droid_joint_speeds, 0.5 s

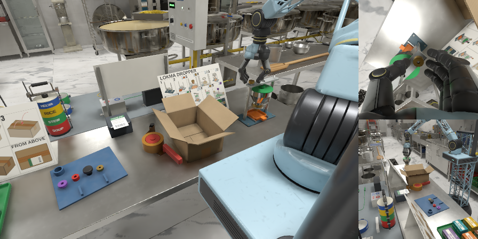R joints 68 39 46 104 -35 52 -44, 601 -366 1069, 0 0 -100, 79 61 0, 38, tips 0 -31 176, 30 29 178, 0 30 178, -30 29 178. Torso joints 588. Camera -86 406 1470, 74 -37 -56, -46 -89 -3

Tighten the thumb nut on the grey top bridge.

[0.23, 0.21, 0.39, -0.01, -0.34, 0.19, -1.53, 0.75, 0.000, 0.000, 0.000, 0.000, 0.000, 0.000, 0.000, 0.000, 0.000, 0.000, 0.000, 0.000, 0.001]
